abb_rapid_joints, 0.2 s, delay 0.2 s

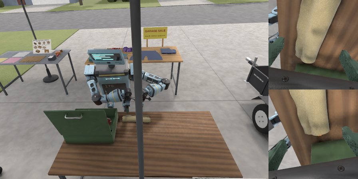R joints 89 -14 -79 86 71 -107 10, 332 146 156, -3 -7 -100, 100 -6 -3, 108. L joints 72 68 -57 131 87 -88 -36, 347 264 154, -4 -20 -98, 100 -8 -2, 108. Torso joints 464. Base. Camera 1633 227 1265, -83 0 -56, 3 100 -5
T_ROB_R: MoveAbsJ [89.2,-14.1,-79.0,86.1,71.4,-107.3,9.7], vmax, fine, tool0;
T_ROB_R: g_MoveTo 107.8;
T_ROB_L: MoveAbsJ [72.1,68.1,-57.5,131.0,86.8,-87.8,-35.7], vmax, fine, tool0;
T_ROB_L: g_MoveTo 107.9;
Set_torso [464.5];
Set_base [0.0,0.0,0.0];

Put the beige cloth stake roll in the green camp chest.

T_ROB_R: MoveAbsJ [91.8,-15.8,-74.0,89.6,67.2,-114.3,11.6], vmax, fine, tool0;
T_ROB_L: MoveAbsJ [70.8,68.3,-45.7,135.3,88.1,-92.3,-33.7], vmax, fine, tool0;
Set_torso [422.7];
